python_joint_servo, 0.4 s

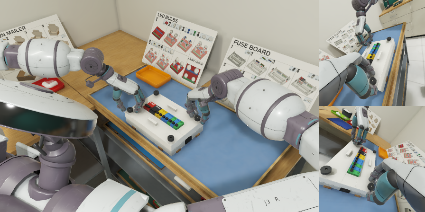R joints 143 57 -106 114 99 -48 -5, 701 -142 95, 1 -1 -100, 51 86 0, 35, tips 21 30 153, 33 85 154, 9 86 155. L joints 152 60 -116 123 102 -44 -6, 635 141 96, 0 1 -100, -45 89 1, 35, tips 21 -30 153, 34 -86 155, 9 -86 155. Torso joints 274. Camera -44 -398 824, 66 38 -65, 46 -89 -6
right.servo_j([2.501, 0.995, -1.854, 1.998, 1.732, -0.830, -0.080])
right.gripper.move(0.035)
right.move_thumb(0.021, 0.030, 0.153)
right.move_index(0.033, 0.085, 0.154)
right.move_middle(0.009, 0.086, 0.155)
left.servo_j([2.657, 1.047, -2.018, 2.143, 1.783, -0.774, -0.096])
left.gripper.move(0.035)
left.move_thumb(0.021, -0.030, 0.153)
left.move_index(0.034, -0.086, 0.155)
left.move_middle(0.009, -0.086, 0.155)
torso.move(0.274)

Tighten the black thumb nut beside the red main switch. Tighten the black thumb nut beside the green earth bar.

right.servo_j([2.345, 0.913, -1.684, 1.785, 2.144, -1.112, -0.914])
left.servo_j([2.545, 1.069, -1.869, 2.279, 1.260, -0.959, 0.750])
torso.move(0.276)
